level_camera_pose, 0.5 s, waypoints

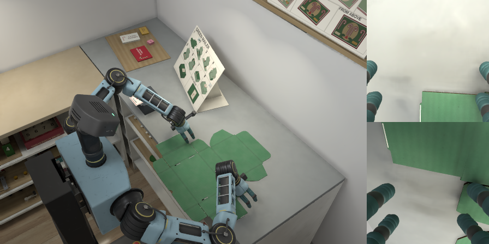R 237 1358 817, 43 90 -2, -54 28 80, 71, tips 19 -40 131, 19 46 131, -19 40 131, -19 -40 131. L -28 1355 1206, 14 90 41, 54 28 -80, 102, tips 19 59 131, 19 -59 131, -19 -59 131, -19 61 130. Base. Camera 1394, -2 73 68, 100 2 0
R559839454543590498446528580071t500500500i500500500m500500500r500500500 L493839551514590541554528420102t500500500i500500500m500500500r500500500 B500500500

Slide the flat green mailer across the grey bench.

R562832456536593507447514583059t500500499i500490501 L495832547509592538565524428102r500495501
